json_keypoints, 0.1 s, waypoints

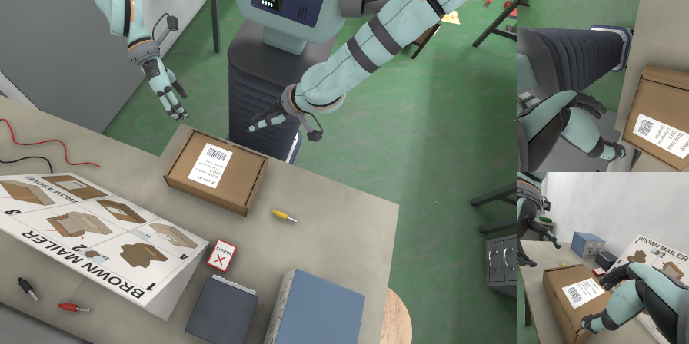R 446 -120 1032, -9 48 -87, 86 48 17, 56, tips 13 5 105, 18 74 105, 4 74 105. L 417 53 1014, 51 -68 -53, 76 7 65, 56, tips 13 -5 105, 18 -73 105, 3 -73 105. Base. Camera 782 152 1552, -42 -7 -90, -37 92 10
{"right": {"points": [457.2, -177.0, 1136.6, 413.5, -138.2, 1025.2, 478.8, -101.7, 1038.1], "thumb": [12.6, 5.3, 104.5], "index": [18.0, 73.6, 105.5], "middle": [3.5, 74.0, 105.0]}, "left": {"points": [355.3, 133.6, 1077.8, 445.9, 55.3, 1039.0, 388.3, 49.7, 990.0], "thumb": [12.9, -4.8, 104.7], "index": [18.0, -73.1, 105.4], "middle": [3.4, -73.4, 105.1]}, "base": [0.0, 0.0, 0.000]}

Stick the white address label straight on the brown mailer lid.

{"done": true}
